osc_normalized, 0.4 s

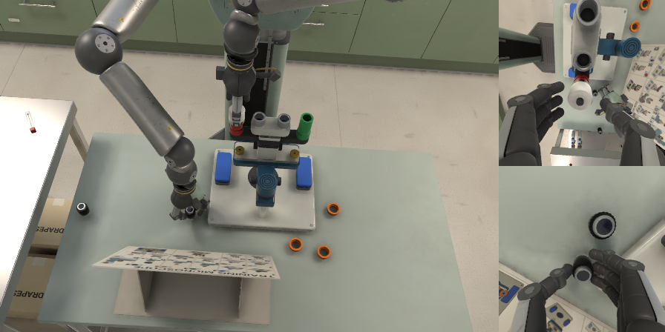R 540 -177 43, 0 1 -100, -70 71 1, 28, tips 0 -22 144, 23 20 146, 0 23 147, -23 20 146. L 395 -49 363, -2 -2 -100, 100 0 -2, 57, tips 0 38 145, 23 -35 147, 0 -37 147, -23 -35 147. Base. Camera 1100 -31 1182, -54 2 -84, -4 100 5

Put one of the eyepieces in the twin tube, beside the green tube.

[0.000, 0.000, 0.000, 0.000, 0.000, 0.000, 0.80, 0.000, 0.000, 0.000, 0.000, 0.000, 0.000, 0.000, 0.000, 0.000, 0.000, 0.000, 0.000, 0.100, 0.301, 0.148, 0.000, 0.000, 0.000, 0.10, 0.000, 0.000, 0.000, 0.000, 0.000, 0.000, 0.000, 0.000, 0.000, 0.000, 0.000, 0.000, 0.000, 0.000, 0.000]
